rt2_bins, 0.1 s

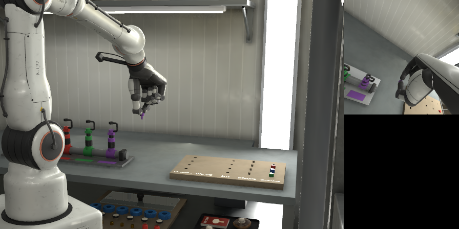R 555 172 174, 1 -1 -100, 92 39 0, 0, tips 24 51 155, 26 80 157, 10 64 89, -14 61 80, -31 60 73. Base. Camera -445 -993 472, 69 70 -19, 71 -70 1

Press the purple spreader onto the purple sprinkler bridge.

0 116 144 131 127 128 133 255 128 128 128 128 128 128 128 128 128 128 128 128 128 128 128 128 128 128
